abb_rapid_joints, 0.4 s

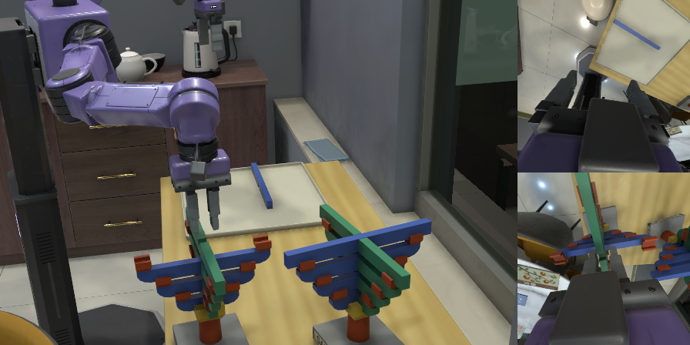R joints 104 116 89 58 -62 -119 -100, 117 -822 260, 0 -1 -100, 99 -15 0, 24. L joints 131 8 71 90 102 97 -138, 421 -54 402, 0 0 -100, 0 -100 0, 94. Torso joints 805. Base. Camera -190 -1789 772, 36 85 -39, 91 -41 -4
T_ROB_R: MoveAbsJ [103.9,116.2,89.4,57.6,-61.6,-118.8,-100.4], vmax, fine, tool0;
T_ROB_R: g_MoveTo 23.5;
T_ROB_L: MoveAbsJ [131.0,7.5,71.3,89.7,101.7,97.0,-137.6], vmax, fine, tool0;
T_ROB_L: g_MoveTo 94.0;
Set_torso [805.1];
Set_base [0.0,0.0,0.0];

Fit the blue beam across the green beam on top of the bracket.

T_ROB_R: MoveAbsJ [100.4,125.3,87.8,87.6,-56.6,-118.0,-78.6], vmax, fine, tool0;
T_ROB_L: MoveAbsJ [130.9,7.5,71.2,89.8,101.7,96.9,-137.5], vmax, fine, tool0;
Set_torso [805.9];
